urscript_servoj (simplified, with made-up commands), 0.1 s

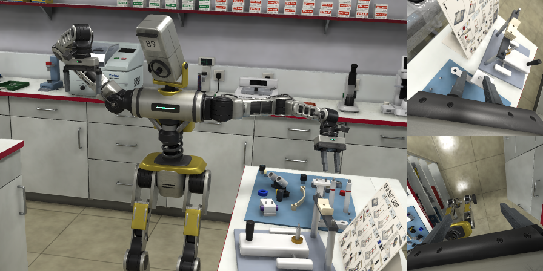R joints -5 132 43 104 -39 106 -140, 301 -269 483, 0 0 -100, 0 -100 0, 110. L joints 92 130 -88 95 -76 63 -14, 215 665 235, 56 11 -82, 36 -92 13, 37. Torso joints 419. Base. Camera 2003 468 846, -95 -15 -28, -17 98 4
right: servoj([-0.0911, 2.2990, 0.7514, 1.8127, -0.6791, 1.8425, -2.4419])
right: rq_move(0)
left: servoj([1.6143, 2.2703, -1.5335, 1.6644, -1.3271, 1.0945, -0.2514])
left: rq_move(170)
set_torso([0.419])
set_base([0.000, 0.000, 0.0000])

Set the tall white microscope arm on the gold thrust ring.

left: servoj([1.7079, 2.3878, -1.6370, 1.7246, -1.2824, 1.0418, -0.5005])
set_base([0.000, 0.000, -0.0002])
